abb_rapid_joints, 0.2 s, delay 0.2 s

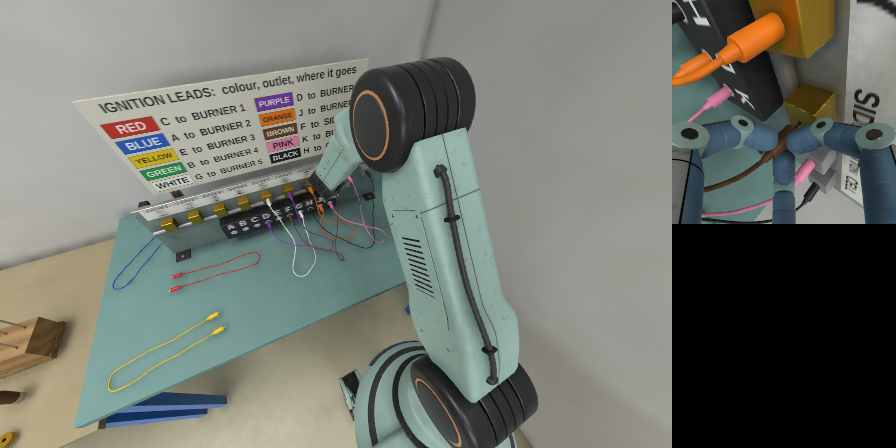R joints -4 31 109 69 -22 -21, 625 -45 985, 65 -30 -69, 38 -66 65, 10, tips 0 -14 132, 10 6 130, -12 7 132. Torso joints 301. Base. Camera 40 181 1547, 57 -24 -78, -38 -92 0
MoveAbsJ [-3.8,30.9,109.2,68.6,-22.1,-20.8], vmax, fine, tool0;
g_MoveTo 9.8;
Set_thumb [0.0,-14.2,131.8];
Set_index [9.6,5.6,130.1];
Set_middle [-11.6,6.7,132.1];
Set_torso [300.9];
Set_base [0.0,0.0,0.0];

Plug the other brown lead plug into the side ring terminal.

MoveAbsJ [-3.6,31.3,109.4,62.7,-22.8,-15.2], vmax, fine, tool0;
g_MoveTo 0.0;
Set_thumb [0.0,-7.2,127.8];
Set_index [7.1,3.3,128.9];
Set_middle [-2.6,-2.3,124.1];
Set_base [0.1,0.0,0.0];
